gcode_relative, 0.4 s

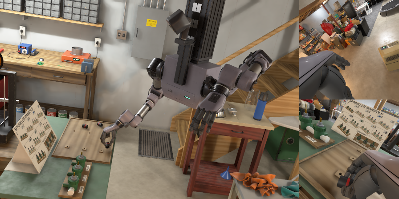R 230 -373 57, 20 15 -97, 78 -62 7, 20, tips 15 29 124, 22 63 125, 5 65 125, -12 40 58, -27 38 54. L 592 425 634, 0 0 -100, -100 0 0, 96, tips 15 12 123, 26 -105 124, 5 -106 125, -16 -106 122, -40 -102 103. Base. Camera 1662 929 1148, -76 -54 -36, -62 77 16

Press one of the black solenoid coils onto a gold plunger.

T1 G91 G1 X86.2 Y39.7 Z21.2 A-15.4 B8.1 C21.7 S5.1
T1 M100 (little) -0.2 0.8 -1.6
